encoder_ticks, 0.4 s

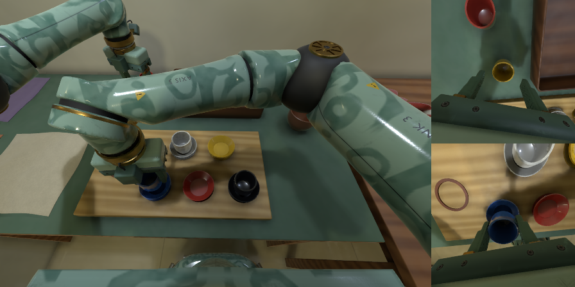R joints 103 -15 -91 93 -125 108 -111, 339 150 79, -1 1 -100, 8 -100 -1, 50. L joints 101 29 -83 61 123 -115 49, 653 246 91, 0 0 -100, -35 -94 0, 73. Torso joints 217. Base. Head 0 56. Camera 192 0 437, 56 0 -83, 0 -100 0
3222,1882,1015,3108,628,3275,780,50,3197,2383,1103,2742,3449,743,2605,73,217,0,0,2048,2048,2686

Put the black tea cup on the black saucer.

3210,1883,1003,3110,621,3264,785,46,3197,2383,1103,2742,3449,743,2605,73,217,0,0,2048,2048,2685
